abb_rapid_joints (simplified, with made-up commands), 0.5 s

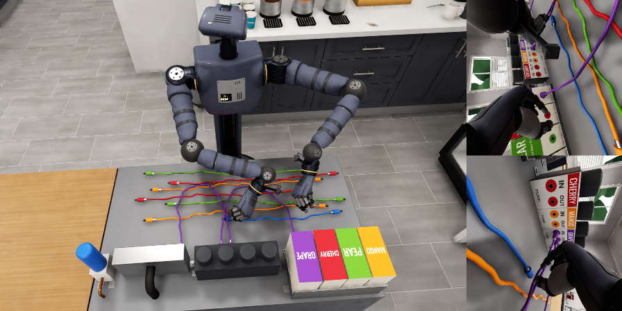R joints 71 -1 -91 66 25 -112 59, 584 -63 913, -14 -69 -71, 98 -20 0, 7, tips 15 31 124, 16 62 126, 6 44 74, -10 40 66, -22 39 59. L joints 98 52 -115 104 44 -33 0, 631 229 974, 58 34 -74, -42 90 9, 6, tips 15 -32 125, 15 -62 126, 6 -44 74, -10 -40 66, -21 -39 59. Torso joints 721. Base. Camera 1160 -130 2052, -61 8 -79, 15 99 -2
T_ROB_R: MoveAbsJ [70.8,-1.5,-91.4,66.2,25.2,-112.1,58.9], v10, fine, tool0;
T_ROB_R: g_MoveTo 6.7;
T_ROB_R: Set_thumb [15.3,31.3,123.9];
T_ROB_R: Set_index [15.7,62.3,125.7];
T_ROB_R: Set_middle [6.4,43.7,73.9];
T_ROB_R: Set_ring [-10.1,40.2,66.1];
T_ROB_R: Set_little [-21.8,39.0,59.2];
T_ROB_L: MoveAbsJ [97.6,52.3,-115.0,104.4,44.5,-33.2,0.3], v10, fine, tool0;
T_ROB_L: g_MoveTo 6.2;
T_ROB_L: Set_thumb [15.0,-31.7,124.6];
T_ROB_L: Set_index [15.4,-62.1,125.6];
T_ROB_L: Set_middle [6.4,-43.6,73.9];
T_ROB_L: Set_ring [-10.0,-40.2,66.0];
T_ROB_L: Set_little [-21.4,-39.0,59.3];
Set_torso [721.2];
Set_base [0.0,0.0,0.0];

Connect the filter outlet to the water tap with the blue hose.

T_ROB_R: MoveAbsJ [70.0,-2.1,-91.8,64.7,24.7,-110.9,59.1], v20, fine, tool0;
T_ROB_R: g_MoveTo 6.9;
T_ROB_R: Set_thumb [15.3,31.2,123.9];
T_ROB_R: Set_index [15.7,62.2,125.6];
T_ROB_R: Set_middle [6.4,43.7,74.0];
T_ROB_R: Set_ring [-10.2,40.0,65.8];
T_ROB_R: Set_little [-21.5,39.1,59.3];
T_ROB_L: MoveAbsJ [97.6,52.2,-115.1,104.3,44.6,-33.2,0.2], v10, fine, tool0;
T_ROB_L: g_MoveTo 6.3;
T_ROB_L: Set_thumb [14.9,-31.8,124.7];
T_ROB_L: Set_index [15.7,-62.5,125.9];
T_ROB_L: Set_middle [6.4,-43.7,73.5];
T_ROB_L: Set_ring [-10.1,-40.1,66.0];
T_ROB_L: Set_little [-20.7,-39.0,59.1];
Set_base [-0.1,0.0,0.0];
